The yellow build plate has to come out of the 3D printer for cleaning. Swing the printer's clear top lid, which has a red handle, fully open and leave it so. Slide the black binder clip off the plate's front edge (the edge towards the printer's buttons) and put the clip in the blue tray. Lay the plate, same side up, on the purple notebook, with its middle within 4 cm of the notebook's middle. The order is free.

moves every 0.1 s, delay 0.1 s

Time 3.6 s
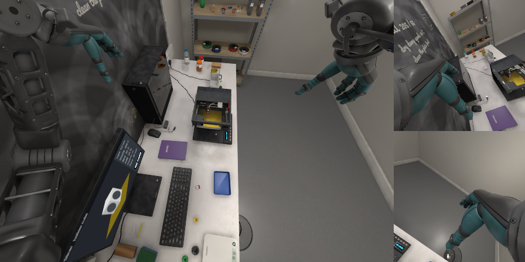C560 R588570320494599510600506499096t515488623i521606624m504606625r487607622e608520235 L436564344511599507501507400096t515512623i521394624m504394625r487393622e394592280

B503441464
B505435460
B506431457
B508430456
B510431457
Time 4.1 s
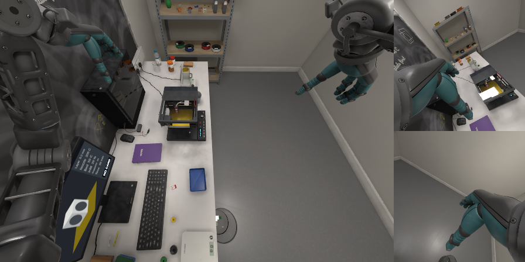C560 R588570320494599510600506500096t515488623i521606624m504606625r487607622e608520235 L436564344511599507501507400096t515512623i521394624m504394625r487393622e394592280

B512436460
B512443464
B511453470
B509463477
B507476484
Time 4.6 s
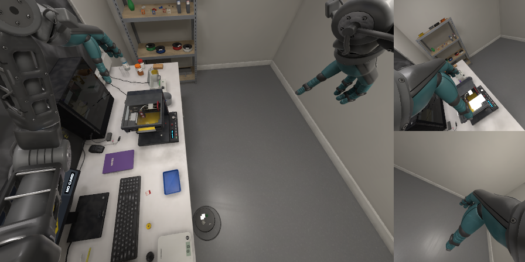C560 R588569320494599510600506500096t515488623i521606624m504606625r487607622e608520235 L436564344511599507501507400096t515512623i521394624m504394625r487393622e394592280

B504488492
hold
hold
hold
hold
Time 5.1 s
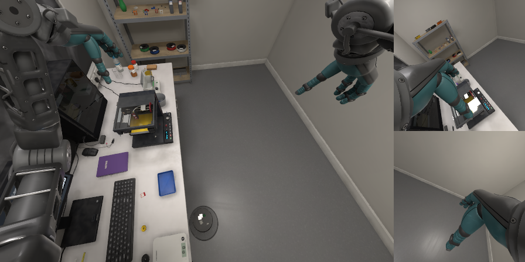C560 R588570320494599510600506500096t515488623i521606624m504606625r487607622e608520235 L436564344511599507501507400096t515512623i521394624m504394625r487393622e394592280

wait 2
Li499500500m500513500r500505501
Li496500500m500539491r500528499
Li495500500m501557468r501560478
Li495500500m502547453r502559452
Lm502524459r504536447
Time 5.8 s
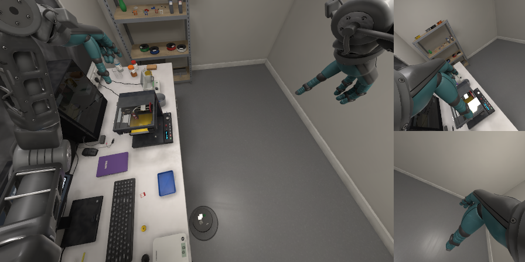C560 R588570320494599510600506500096t515488623i521606624m504606625r487607622e608520235 L436564344511599507501507400074t515512623i516395624m505450597r488451601e394592280

Lr502508469
Lr500501490
Lr500500496
hold
hold
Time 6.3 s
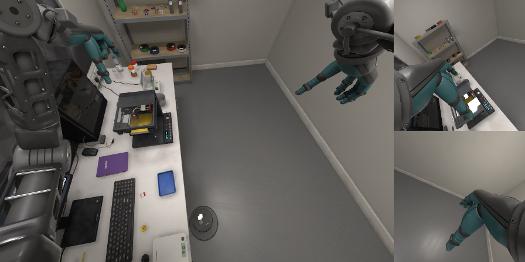C560 R588570320494599510600506500096t515488623i521606624m504606625r487607622e608520235 L436564344511599507501507400072t515512623i515395624m506456575r490460567e394592280

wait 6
Rm500498500
Ri498500500m500481499r500489501
Ri496500500m500456485r500458494
Ri495500500m502444462r502436467
Rm502457456r503448447
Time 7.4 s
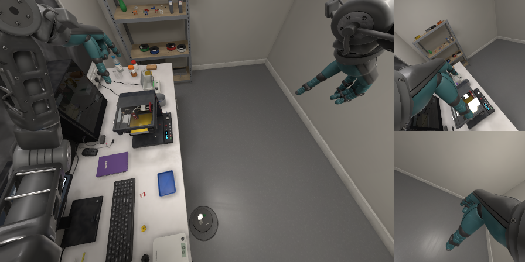C560 R588570320494599510600506500082t515488623i518606624m504563611r488564615e608520235 L436564344511599507501507400072t515512623i515395624m506456575r490460566e394592280

Ri498500500m502481468r502476456
Rr501496478
Rm500499494r500499493
Rm500500495r500500495
hold
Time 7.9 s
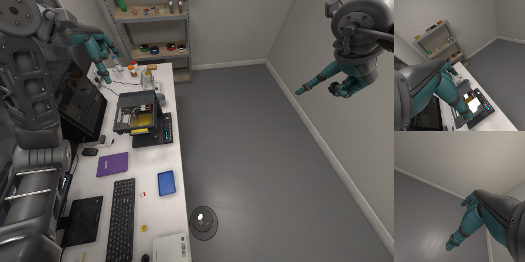C560 R588570320494599510600506500072t515488623i516605624m506543576r490539568e608520235 L436564344511599507501507400072t515512623i515395624m506456575r490460566e394592280

hold
hold
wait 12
R512507496499499508500t500511501i499489501 L499509502500493497500t500489502i500517502e494503495
R524514492498498515500t500512501 L498519504499486495500e493509492
R534519488498497520500t500513501i500487501 L498526505499482494500t500487501i500515501
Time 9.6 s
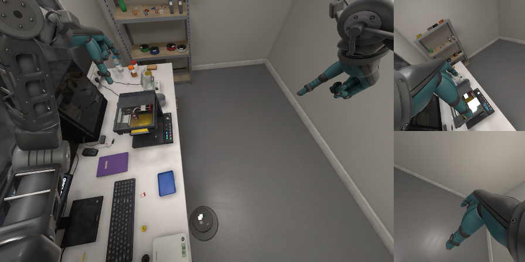C560 R592572319485599508599515501059t515496624i515596625m506544574r490540566e614523232 L436568345514599508510506401057t515504625i515408626m506456575r490460566e392594278

R533519488499498520500t500512500i500487500 L499525506500481493500t500490500i500510500
R534520487500499520500t500513500i500487500 L498525506500481493500t500491500i500510500
R534521487500500519500t500512500i500488500 L498525505500481494500t500490500i500511500
R535521487501501519500t500512500i500488500 L499526505500482495500t500490500i500511500
R535521487501502519500t500511500i500488500 L499526506501481495500t500491500i500505500
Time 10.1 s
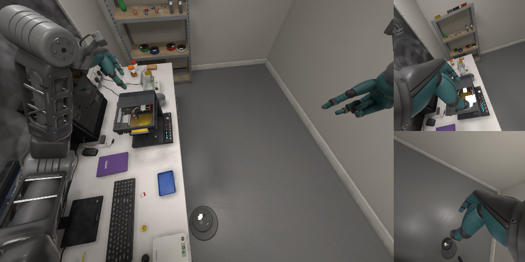C560 R608581313453588507588547502033t515514624i515578625m506544574r490540566e629538220 L435580348522597513541503409034t515489625i515424626m506456575r490460566e393602275

R536523486502504520500t500509500i500495500 L499527506502481496500t500492500i500504500
R538523485503505519500t500507500i500495500 L498527506502481496500t500501500i500502500
R539525484504507518500t500507499i501489498m500500499r500500499 L499528505502481497500t500491498i501513497m500500498r500500498
R539525483504509517500t500502500i500497500m501500500 L499528505502481497500t500496500i500501500m500500499r500500499
R540526482505511516500t501513497i502487497m500500499r500500499 L500529505503481498500t500487498i501510498m500500499
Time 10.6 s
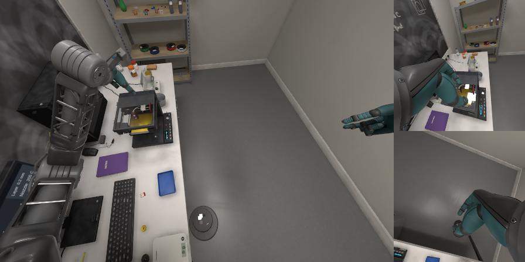C560 R626592306428568517568573497014t515525624i516565624m506543574r490540566e637553207 L435594351522595524569502427019t515479624i516434624m506457573r490460565e395610271

R541526481506512514500t500499500i499504501m500500501r500500501 L499529506504481498500t500499500i500494501m500500501r500500501
R543528481507513512500r500500501 L500530506505481499500
R543528480507515510500 L499531506505481499500i499493501e506513494
R544528480507516507500 L499532507506481500500e506512494
R543529479507517505500 L499533507506482501500
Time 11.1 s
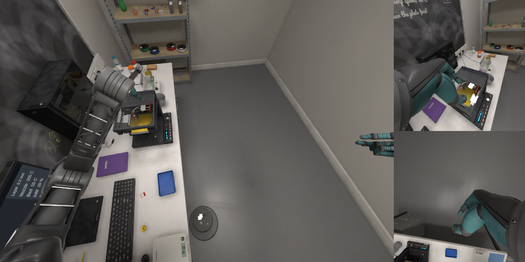C560 R647605297423549542551586493017t515525624i515569625m506543575r490540566e640567193 L434609355515591538589505454021t515478624i515428625m506457574r490460566e398617268

R543529479507518502500 L501534507507482501500
R543528479507519499500 L501535507508482502500
R543527480507518496500 L500536507509483503500
R542527480506517494500 L500537507510484504500
R541527480505517491500 L500539507511485504500e512513494
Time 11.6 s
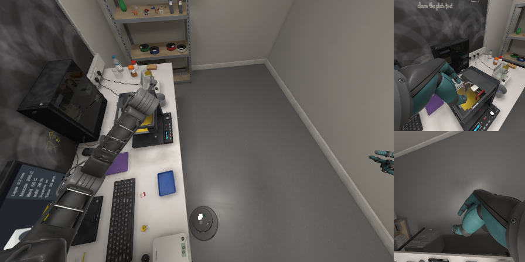C560 R669619288441543568550586488017t515524624i515569625m506543575r490540566e638577179 L433626359498585552598513483021t515478624i515428625m506457574r490460566e405624265

R537524482504515490500 L501541508513486505500e513512495
R524515489503510492500 L499543509514487506500e514512495
R510506496 L500544509514488507500e517512494
L500546509515490507500e519512495
L500545509515493507500e519510496
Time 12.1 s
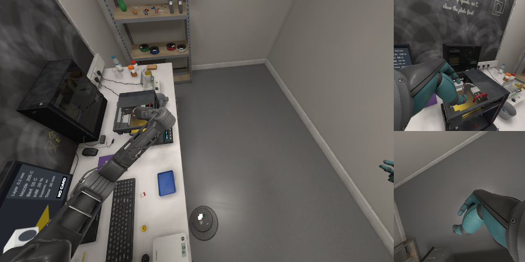C560 R680625284456545578556581484017t515524624i515569625m506543575r490540566e636580174 L432647364477570568597523509021t515478624i515428625m506457574r490460566e413630263

L500530505510496504500
L500511502
L500500501501500500500
hold
hold
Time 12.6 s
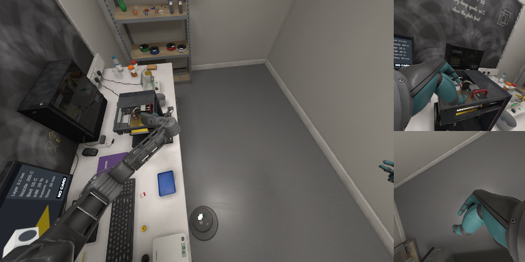C560 R680625284456545578556581484017t515524624i515569625m506543575r490540566e636580174 L432654366472562573595526515021t515478624i515428625m506457574r490460566e416632262

hold
hold
L499499500
hold
L499500501
hold
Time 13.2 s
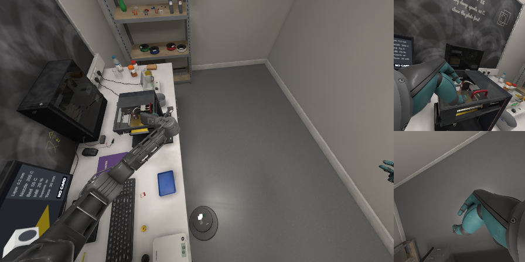C560 R680625284456545578556581484017t515524624i515569625m506543575r490540566e636580174 L432654366472562573595526515021t515478624i515428625m506457574r490460566e416632262

L500500500
hold
L498502508
L495506522
R500500500 L493508535
L492509539
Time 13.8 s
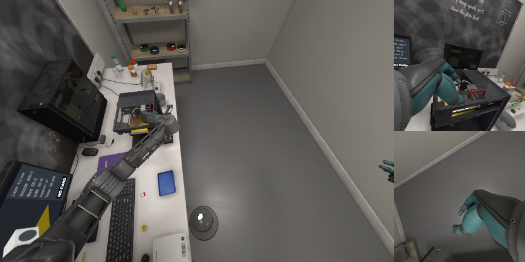C560 R680625284456545578556581484017t515524624i515569625m506543575r490540566e636580174 L430656373472562573595526515021t515478624i515428625m506457574r490460566e420630266

L492510534
L493510525
L495510517
L496510513
L497508509
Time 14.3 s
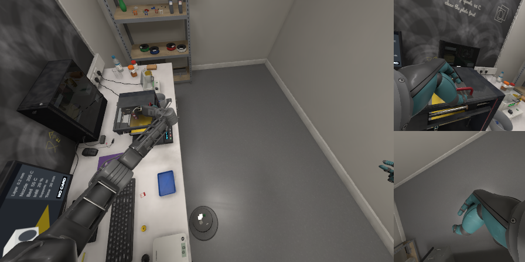C560 R680625284456545578556581484017t515524624i515569625m506543575r490540566e636580174 L427661386472562573595526515021t515478624i515428625m506457574r490460566e428624273

hold
L499501501
hold
Lt500495500i500505500
hold
Li500505500
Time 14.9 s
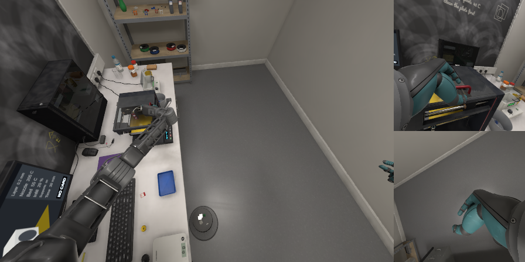C560 R680625284456545578556581484017t515524624i515569625m506543575r490540566e636580174 L427662387472562573595526515018t515476624i515430626m506457574r490460566e429624274

Lt500497500i500505500
Lt500497500i500505500
Lt500497500i500506500
Lt500497500i501506500
Lt500497500i501506500
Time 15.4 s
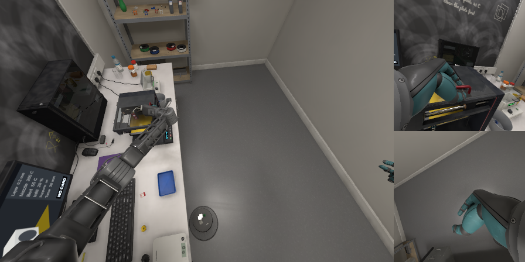C560 R680625284456545578556581484017t515524624i515569625m506543575r490540566e636580174 L427662387472562573595526515009t515471624i515438626m506457574r490460566e429624274

Lt500497500i501506500
Lt499496500i500506500
Li500506500
Lt500496500i501506499
Lt500496500
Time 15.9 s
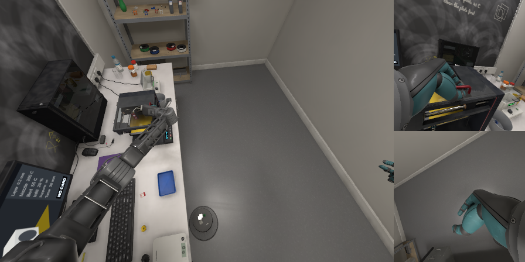C560 R680625284456545578556581484017t515524624i515569625m506543575r490540566e636580174 L426662387472562573595526515000t515466624i516446626m506457574r490460566e429624274

Lt500496500i500502499
Lt500496500
Lt500496500i499500500
Lt500496500
Lt501492498i502509497
Lt503477489i505526487m500500497r500500497
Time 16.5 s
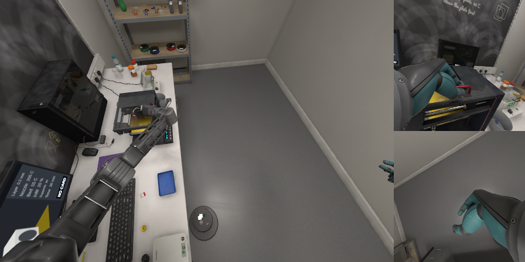C560 R680625284456545578556581484017t515524624i515569625m506543575r490540566e636580174 L427662387472562573595526515000t515461625i516447626m506456574r490460566e429624274

L500498500t506463478i509538474
L498488500501499496500t506463477i508538474m500500497r500500497
L496476500502499492500t506464478m500500497r500500497
L492463499503500489500t508463476i508536473m500500497e473500496
L488459498502501487500t510464477i509537473m500500497r500500497
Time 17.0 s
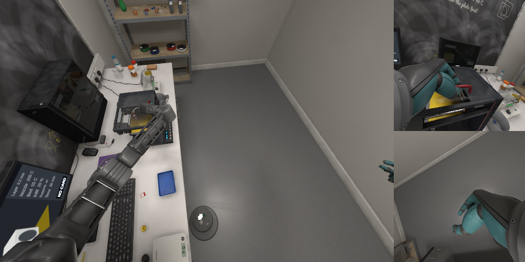C560 R680625284456545578556581484017t515524624i515569625m506543575r490540566e636580174 L425655387477563574597517516000t510455622i517451624m506456568r490460561e423624273

L483456498502500485500m500500497r500499497
L479456497502500484500t511466479m500500497
L474457496503500484500m500500497r500499497
L469458495503500484500m500500497e472494493
L466461495503500483500m500499498r500499498e472493493
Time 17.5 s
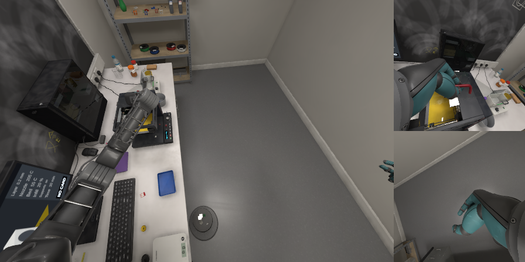C560 R680625284456545578556581484017t515524624i515569625m506543575r490540566e636580174 L414633385494564577598490516000t509454621i517452624m506456564r490459557e410622270

L463464495503501484500
L460468494503501484500r500499499
L458471494502501484500r500499499
L456475493502500483500
L454479493503500484500
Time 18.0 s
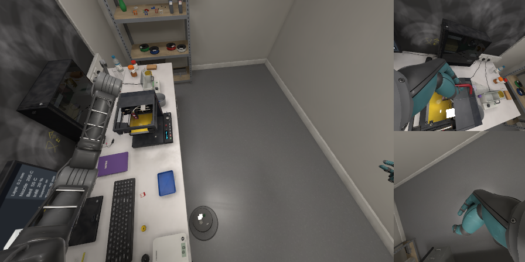C560 R680625284456545578556581484017t515524624i515569625m506543575r490540566e636580174 L395618382513560579591462514000t509453620i517452624m506455563r490457556e399619266

L452484493503500484500e479493490
L450487492503500484500i509537473e479492491
L449492492503500484500e482493491
L449496492503500484500t513469480e485494493
L451500493503500485500
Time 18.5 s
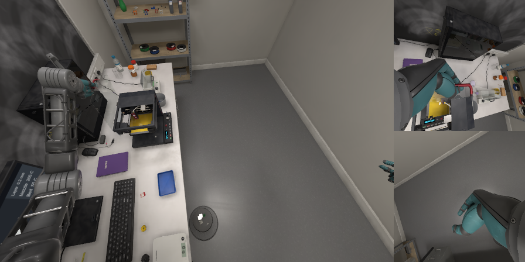C560 R680625284456545578556581484017t515524624i515569625m506543575r490540566e636580174 L371613378528550582577437512000t508452620i517452624m506455563r490457555e390616262

L454503493503500486500t513470481
L461505494503500488500
L468505495502500490500
L480502497501500494500
hold
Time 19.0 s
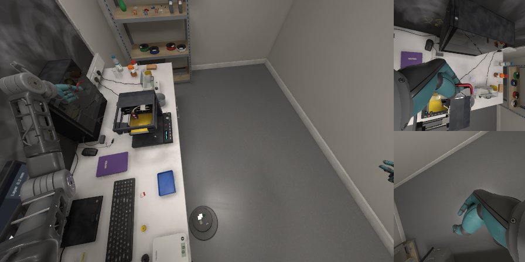C560 R680625284456545578556581484017t515524624i515569625m506543575r490540566e636580174 L355616375537541583562422510000t509451620i517452624m506455563r490457555e386614261

L497496500t514470481
hold
hold
Lt513475486i508533478e493497495
Lt513479489i507530482e484492490
Lt513481491i506527485e477487486
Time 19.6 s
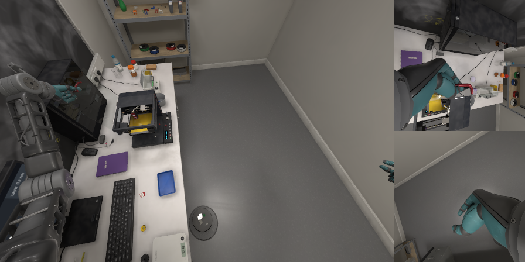C560 R680625284456546578556581484017t515524624i515569625m506543575r490540566e636580174 L354616375538541583562422510000t509452620i517452624m506455563r490457555e384612260

Lt512483492i505525486e476484485
Lt512484493i505524487e476481486
Lt512484493i505523487e478480487
Lt512485494i504522488e479478488
Lt512485494i504522489e481477489
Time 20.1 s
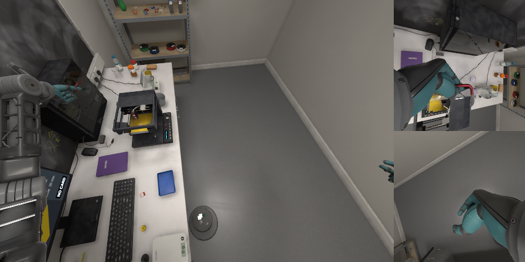C560 R680625284456546578556581484017t515524624i515569625m506543575r490540566e636580174 L354616375537541583562422510000t509453621i517451624m506455563r490457555e373604253

Lt512486494i504521489e482475490
Le484475491
Le486475493
Li504521489e489477494
Le490477495
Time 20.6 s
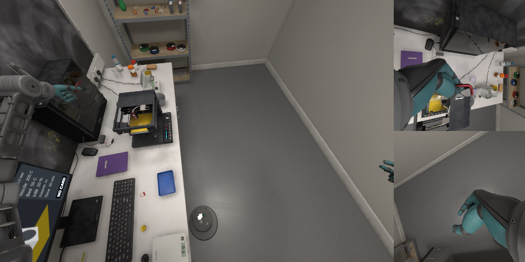C560 R680625284456546578556581484017t515524624i515569625m506543575r490540566e636580174 L355616375538541583562422510000t509453621i517451624m506455563r490457555e366593249

Lt512487495e492479496
Li504520490e493480497
Le495483498
L496496500t513486494e495482498
L496498500t507493498i502511496e497488499
